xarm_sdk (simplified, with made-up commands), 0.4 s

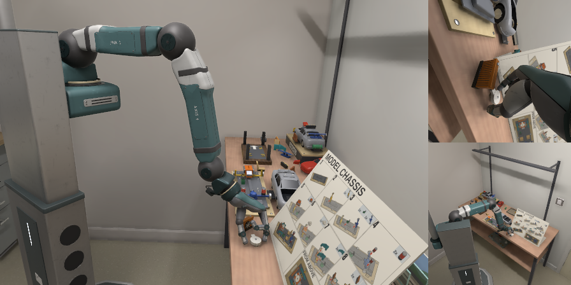R 208 -574 18, -33 -39 -86, 77 -64 0, 27, tips 15 18 125, 15 76 126, 7 44 75. Base. Camera -432 -887 539, 77 56 -32, 60 -80 3
arm.set_servo_cartesian([208.2, -574.1, 17.9, -179.9, 30.9, 50.1])
arm.set_gripper_position(239)
arm.move_thumb(14.8, 17.8, 124.5)
arm.move_index(15.1, 75.6, 125.6)
arm.move_middle(6.6, 44.0, 74.7)
base.move(0.0, 0.0, 0.0)

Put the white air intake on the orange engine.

arm.set_servo_cartesian([208.3, -574.2, 18.2, -179.9, 31.0, 50.0])
arm.set_gripper_position(139)
arm.move_thumb(14.9, 25.8, 124.6)
arm.move_index(15.1, 66.9, 125.6)
arm.move_middle(6.5, 44.0, 74.8)
